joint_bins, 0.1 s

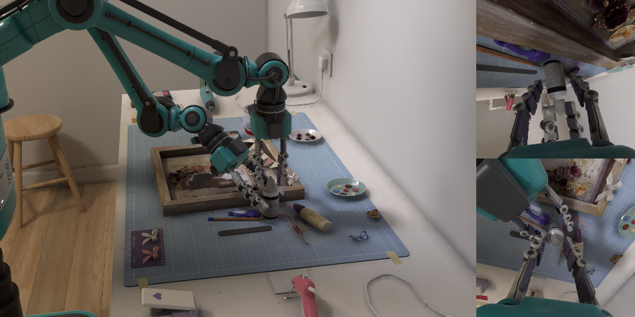R joints 1 64 120 0 90 85, 736 -185 103, 0 0 -100, 100 8 0, 36. L joints -22 69 150 24 42 -31, 732 -180 49, 58 -53 -62, 67 74 0, 58. Torso joints 176. Camera 481 -1421 724, 13 90 -41, 99 -15 -2

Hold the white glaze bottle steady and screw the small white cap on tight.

128 120 126 128 127 128 78 129 120 131 129 129 126 128 128
